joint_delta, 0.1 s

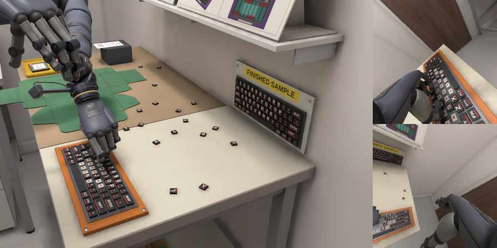R joints 110 13 -81 96 -106 97 -99, 518 34 312, 0 0 -100, 100 0 0, 96, tips 15 -12 123, 21 106 124, 4 106 125, -13 107 122, -28 104 102. L joints 89 66 -113 123 51 -35 31, 474 198 25, 11 2 -99, -73 68 -7, 16, tips 19 -24 109, 18 -68 107, 7 -43 74, -10 -40 66, -21 -39 59. Torso joints 679. Base. Camera 891 -381 485, -29 83 -47, 95 33 0

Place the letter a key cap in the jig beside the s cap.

R499499499498499499499500 L542499491469615478432499t499499498i500500500m500499499r500500500l500500501 B500500500
